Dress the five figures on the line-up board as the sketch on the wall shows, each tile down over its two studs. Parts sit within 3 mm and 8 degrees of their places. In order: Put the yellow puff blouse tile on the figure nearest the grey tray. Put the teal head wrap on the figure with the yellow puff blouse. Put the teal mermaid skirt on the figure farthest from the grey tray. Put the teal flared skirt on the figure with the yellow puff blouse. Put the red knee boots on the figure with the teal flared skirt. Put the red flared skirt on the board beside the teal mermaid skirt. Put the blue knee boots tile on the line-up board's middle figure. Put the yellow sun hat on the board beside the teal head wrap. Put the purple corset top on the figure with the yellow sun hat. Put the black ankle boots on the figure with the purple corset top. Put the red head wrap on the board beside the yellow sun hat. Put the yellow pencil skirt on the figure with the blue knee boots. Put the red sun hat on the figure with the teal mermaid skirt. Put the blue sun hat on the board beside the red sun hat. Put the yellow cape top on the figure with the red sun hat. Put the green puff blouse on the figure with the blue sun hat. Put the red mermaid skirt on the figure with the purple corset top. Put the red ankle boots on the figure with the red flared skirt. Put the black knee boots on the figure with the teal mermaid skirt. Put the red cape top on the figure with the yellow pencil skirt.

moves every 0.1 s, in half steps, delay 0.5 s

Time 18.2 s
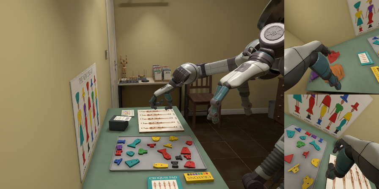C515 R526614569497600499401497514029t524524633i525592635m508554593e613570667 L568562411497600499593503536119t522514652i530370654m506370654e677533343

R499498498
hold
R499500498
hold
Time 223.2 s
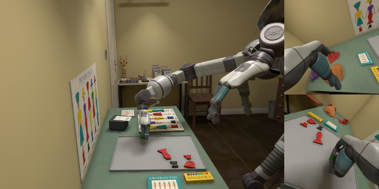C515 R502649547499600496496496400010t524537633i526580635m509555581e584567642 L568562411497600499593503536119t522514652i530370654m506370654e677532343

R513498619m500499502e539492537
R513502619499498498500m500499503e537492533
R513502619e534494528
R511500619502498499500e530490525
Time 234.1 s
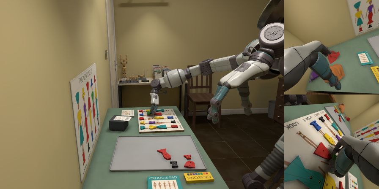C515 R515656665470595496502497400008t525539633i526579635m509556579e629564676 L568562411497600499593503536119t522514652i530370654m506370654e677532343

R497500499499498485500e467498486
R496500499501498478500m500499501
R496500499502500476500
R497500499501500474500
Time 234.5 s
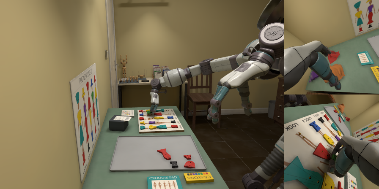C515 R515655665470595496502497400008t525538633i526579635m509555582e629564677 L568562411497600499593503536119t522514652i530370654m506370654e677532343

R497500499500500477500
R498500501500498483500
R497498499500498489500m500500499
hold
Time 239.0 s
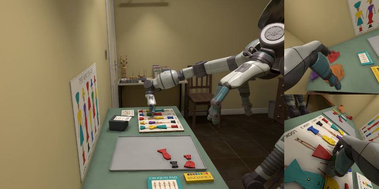C515 R515659664495600497502497400020t524532633i525590635m509555591e613567668 L568562410497600499593503536119t522514652i530370654m506370654e677532343

hold
Rt500498500
hold
hold
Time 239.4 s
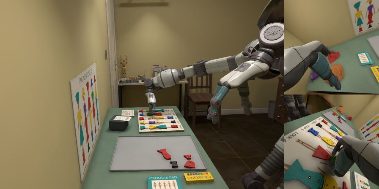C515 R516655665495600496502497400013t525534632i526583634m509554589e614565669 L568562411497600499593503536119t522514652i530370654m506370654e677532343

R500490494500502500500
R500480483500504500500e513482512
R504474458500510500500e527476522
R506480434500516500500e539478526
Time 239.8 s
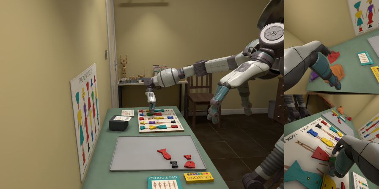C515 R515654665495600496502496400019t524531634i525586635m509555593e614565669 L568562411497600499593503536119t522514652i530370654m506370654e677532343

R509488406499522498500e545484526
R510496390499528498500e543486525
R508500380498530501500e537488521
R507500378498530501500e529490515
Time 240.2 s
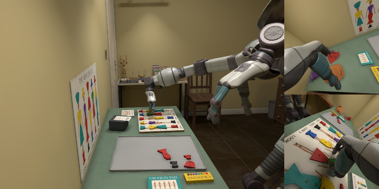C515 R515651661495600497499497400019t524530633i525586635m509555593e617562671 L567562411497600499593503536119t522514652i530370654m506370654e677532343

R509500378498530501500e519492510
R509500378498530501500e511494507
R510500380498530501500e506492504
R510500380498528501500e497498499
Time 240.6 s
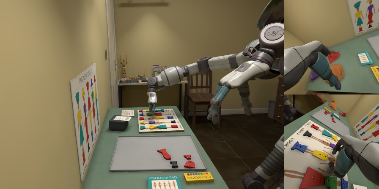C515 R517649641496600498481498402019t524530633i525586635m509555593e625559676 L568562411497600499593503536119t522514652i530370654m506370654e677533343

R507500378496528501500e488496496
R507500378496530501500
R510502380498530501500
R507498378498530501500
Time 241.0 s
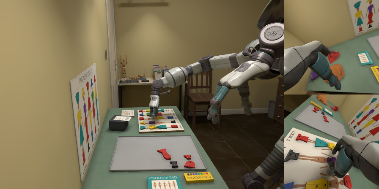C515 R519649620496600499464498407019t524530633i525586635m509555593e627558677 L568562411497600499593503536119t522514652i530370654m506370654e677533343

R509500378497528499500
R508500380499530498500
R508500380500530500500e452530466
R507500378501530502500e447540459
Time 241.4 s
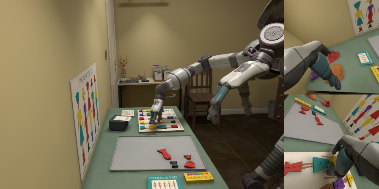C515 R521649593496600499444497417019t524530633i525586635m509555593e624557676 L568562411497600499593503536119t522514652i530370654m506370654e677533343

R508500380498530501500e446550451
R510502380498530501500e444558444
R506500381498530501500e440560434
R510502380500530500500e436562423
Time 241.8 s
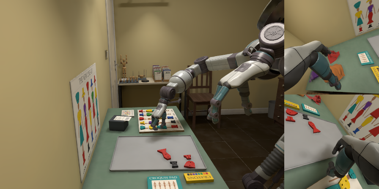C515 R523649569497600499428497430019t524530633i526586635m509555593e614561670 L568562411497600499593503536119t522514652i530370654m506370654e677533343

R508502380500530500500e436562415
R509506382501528502500e437562408
R508518397501524502500e447560411
R506528417500520500500e462552422
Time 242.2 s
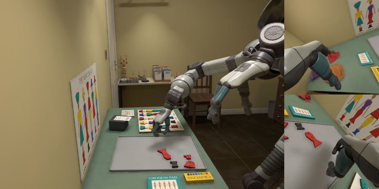C515 R525649545497600498416496446019t524530633i526586635m509555593e603571659 L568562411497600499593503536119t522514652i530370654m506370654e677533343

R503532450500512500500e479538448
R503532478e494526472
R501524497501502502500e501514491
R500512500
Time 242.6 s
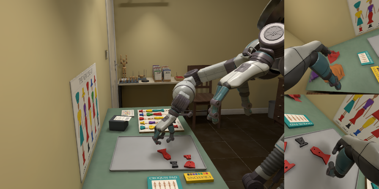C515 R526650524497600499408496462019t524530633i526586635m509555593e594580646 L568562411497600499593503536119t522514652i530370654m506370654e677532343

hold
hold
hold
hold
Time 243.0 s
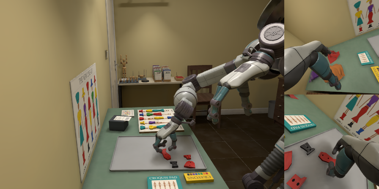C515 R527656515497600499405497469019t524530633i526586635m509555593e588589635 L567562410497600499593503536119t522514652i530370654m506370654e677532343

hold
R502506499
R502514499
R502518499
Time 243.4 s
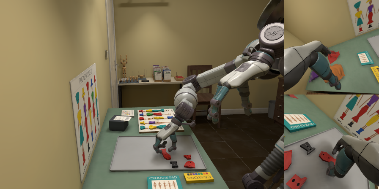C515 R527657515496600499405496470019t524530633i526586635m509555593e589590635 L568562411497600499593503536119t522514652i530370654m506370654e677532343

R500516500
R500514500
R500512500t500502500i500498500
R500510500t500501500i500499500
R500510500t500503499i500497499m500500498
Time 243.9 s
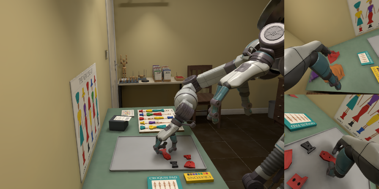C515 R527659515496600499405496470019t524530633i526586635m509555593e589591634 L568562411497600499593503536119t522514652i530370654m506370654e677532343

Rt501506498i501495498m500499496
Ri501494498
Rt500505499m500500496
Rt500504500i500497500m500500496
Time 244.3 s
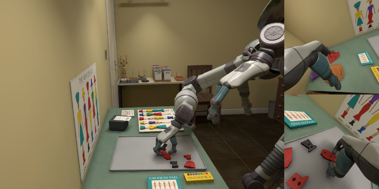C515 R527661515496600499405496470018t524531633i525585635m509555593e590592634 L568562411497600499593503536119t522514652i530370654m506370654e677532343

Ri500497500m500500496
Rt500504500i500496500m500500496
Rt500504500m500500496
Rt501505499i501495499m500500496
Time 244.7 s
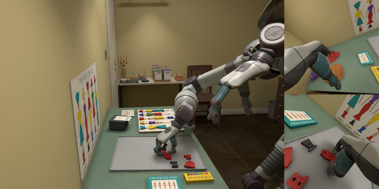C515 R527662515496600499405496470012t525535631i526581633m509554589e590592634 L568562411497600499593503536119t522514652i530370654m506370654e677532343

hold
R501504502m500501497
R501494502
R501480502
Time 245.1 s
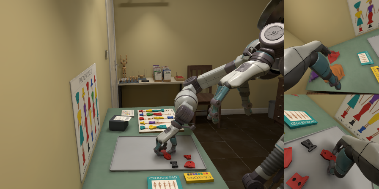C515 R527661515496600499405496470011t524536632i526580634m509554584e590592634 L568562411497600499593503536119t522514652i530370654m506370654e677532343

R501460510500506500500t500504499m500501499e495480510
R501448527500514500500t500502500i500498500e500474519
R503450561500530500500m500500501e514478533
R507462591502544499500t500502500m500499503e530488542
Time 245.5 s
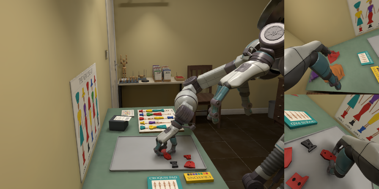C515 R527661515496600499405496470011t525536632i526580634m509555580e590592634 L568562411497600499593503536119t522514652i530370654m506370654e677532343

R510478611501554497500e538496548
R508486618502558499500t500504499i500497499m500500501e541498545
R509498620502562499500i500496498m500501499e541498543
R509498620502562499500t500505498i501495498m500501498e539498539
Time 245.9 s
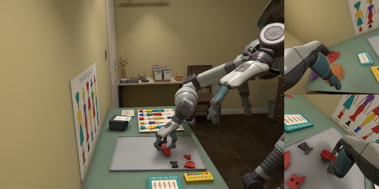C515 R527653518496600499403496476012t525536633i526580635m509556578e589589636 L568562410497600499593503536119t522514652i530370654m506370654e677532343

R509502620502562499500e539498537
R510500622502560499500t501505498i501495498e537496533
R507500621502560499500t501506498i501494498m500500499e535494532
R508500623504560499500e534494530
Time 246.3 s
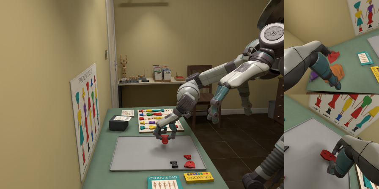C515 R529649540497600500401497512011t524536633i526580635m509555581e597587645 L568562411497600499593503536119t522514652i530370654m506370654e677533343

R509502620504562499500e531494527
R510500622502562499500e533490526
R510502622502562499500e533492526
R508500623502560499500e530490525
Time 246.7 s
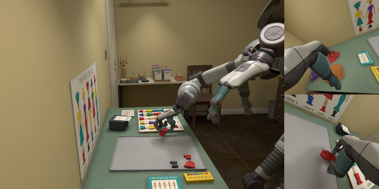C515 R531649564497600500414497552011t524536633i526580635m509556579e605587653 L568561411497600499593503536119t522514652i530370654m506370654e677532343

R507502621502560499500e527490522
R508502618502560499500e526490520
R506508606502554499500e522494515
R506516587501544497500e519498510
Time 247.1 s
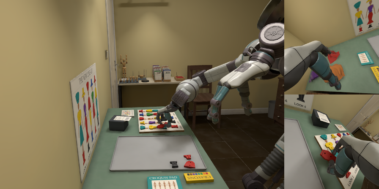C515 R532649589498600501443498582011t524536633i526580635m509556579e612585660 L568562410497600499593503536119t522514652i530370654m506370654e677532343

R503526556501528497500
R502526529502514499500i501495498
R501522508t501505499i501496499
R501512502t500503499i500498499
